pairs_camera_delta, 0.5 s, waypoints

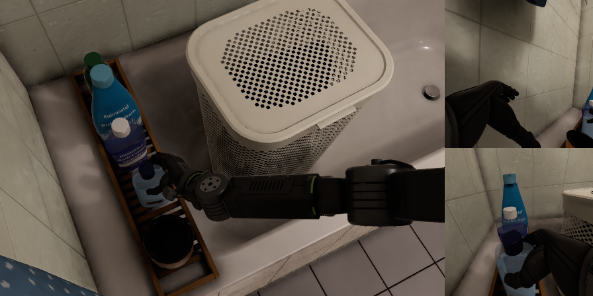R -157 66 960, -73 37 58, -11 -90 43, 45, tips 13 11 105, 18 68 105, 4 69 105, -10 69 102, -23 71 92. L -23 370 657, -39 -43 81, 89 5 45, 81, tips 13 10 103, 18 -89 104, 3 -89 105, -11 -90 102, -24 -88 86. Camera 1040, 3 -43 -90

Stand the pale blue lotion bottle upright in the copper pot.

R: position x=+0 y=+0 z=+0 grip=-20 thumb thumb_x=+2 thumb_y=+18 thumb_z=-3 index index_x=+0 index_y=-11 index_z=-1 middle middle_x=+0 middle_y=-6 middle_z=-1 ring ring_x=+0 ring_y=-8 ring_z=+0 little little_x=+0 little_y=-8 little_z=+0 | L: position x=+0 y=+0 z=+0 rotation rx=+0.1 ry=+0.0 rz=+0.0
